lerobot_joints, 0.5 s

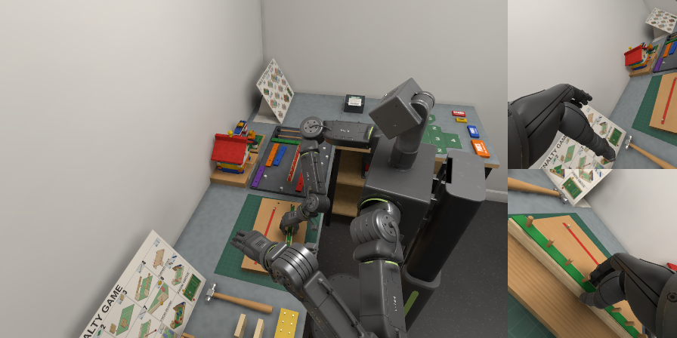R joints 88 4 -122 119 33 -76 114, 366 71 839, 3 -2 -100, 94 34 2, 17, tips 14 23 106, 17 52 107, 4 52 107, -8 34 55, -18 33 50. L joints 128 116 -84 127 110 -75 -6, 331 402 1181, 32 -13 -94, -86 37 -34, 81, tips 13 10 103, 18 -89 104, 3 -90 105, -11 -90 102, -24 -88 86. Torso joints 720. Base. Camera 90 776 1845, 38 -65 -66, -89 -45 -7
{"right_j1.pos": 88.2, "right_j2.pos": 3.9, "right_j3.pos": -122.3, "right_j4.pos": 119.0, "right_j5.pos": 32.7, "right_j6.pos": -76.2, "right_j7.pos": 113.5, "right_grip.pos": 21, "right_thumb_x.pos": 13.8, "right_thumb_y.pos": 22.6, "right_thumb_z.pos": 105.6, "right_index_x.pos": 17.4, "right_index_y.pos": 52.4, "right_index_z.pos": 106.7, "right_middle_x.pos": 3.9, "right_middle_y.pos": 51.7, "right_middle_z.pos": 107.3, "right_ring_x.pos": -8.5, "right_ring_y.pos": 33.8, "right_ring_z.pos": 55.2, "right_little_x.pos": -18.3, "right_little_y.pos": 33.3, "right_little_z.pos": 50.2, "left_j1.pos": 128.1, "left_j2.pos": 116.2, "left_j3.pos": -84.0, "left_j4.pos": 127.3, "left_j5.pos": 109.6, "left_j6.pos": -75.2, "left_j7.pos": -6.0, "left_grip.pos": 100, "left_thumb_x.pos": 12.7, "left_thumb_y.pos": 10.4, "left_thumb_z.pos": 103.3, "left_index_x.pos": 17.7, "left_index_y.pos": -89.1, "left_index_z.pos": 104.2, "left_middle_x.pos": 3.3, "left_middle_y.pos": -89.6, "left_middle_z.pos": 105.2, "left_ring_x.pos": -10.5, "left_ring_y.pos": -90.1, "left_ring_z.pos": 102.1, "left_little_x.pos": -23.7, "left_little_y.pos": -87.9, "left_little_z.pos": 85.7, "t1.pos": 720.3, "forward.pos": 0.0, "left.pos": 0.0, "turn_left.pos": 0.0}

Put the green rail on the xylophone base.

{"right_j1.pos": 87.4, "right_j2.pos": 3.7, "right_j3.pos": -122.8, "right_j4.pos": 118.3, "right_j5.pos": 31.9, "right_j6.pos": -76.0, "right_j7.pos": 113.7, "right_grip.pos": 2, "right_thumb_x.pos": 14.2, "right_thumb_y.pos": 40.3, "right_thumb_z.pos": 100.4, "right_index_x.pos": 17.0, "right_index_y.pos": 43.3, "right_index_z.pos": 104.1, "right_middle_x.pos": 4.2, "right_middle_y.pos": 42.4, "right_middle_z.pos": 103.6, "right_ring_x.pos": -8.6, "right_ring_y.pos": 34.1, "right_ring_z.pos": 55.5, "right_little_x.pos": -18.0, "right_little_y.pos": 32.9, "right_little_z.pos": 49.7, "left_j1.pos": 128.1, "left_j2.pos": 116.2, "left_j3.pos": -84.0, "left_j4.pos": 127.3, "left_j5.pos": 109.6, "left_j6.pos": -75.2, "left_j7.pos": -6.0, "left_grip.pos": 100, "left_thumb_x.pos": 12.7, "left_thumb_y.pos": 10.4, "left_thumb_z.pos": 103.3, "left_index_x.pos": 17.7, "left_index_y.pos": -89.1, "left_index_z.pos": 104.2, "left_middle_x.pos": 3.3, "left_middle_y.pos": -89.6, "left_middle_z.pos": 105.2, "left_ring_x.pos": -10.5, "left_ring_y.pos": -90.1, "left_ring_z.pos": 102.1, "left_little_x.pos": -23.7, "left_little_y.pos": -87.9, "left_little_z.pos": 85.7, "t1.pos": 720.3, "forward.pos": 0.0, "left.pos": 0.0, "turn_left.pos": 0.0}
